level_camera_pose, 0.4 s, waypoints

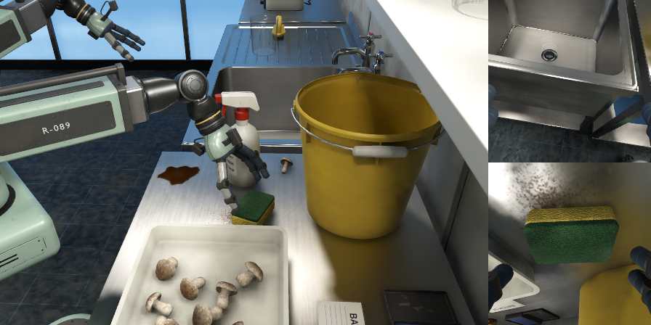R -8 562 770, 45 87 -23, 45 0 89, 107, tips 0 -61 147, 12 63 148, -12 63 148. L -339 432 1297, 75 66 -3, 3 -7 -100, 126, tips 0 75 145, 12 -74 147, -12 -74 147. Camera 1535, -1 54 84, 100 3 0
R498641443545587477545500589107t500500500i500500500m500500500 L415608574575566497503493400126t500500500i500500500m500500500

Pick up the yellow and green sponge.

R500651442545587478545500589100t500497499i500500498m500501498
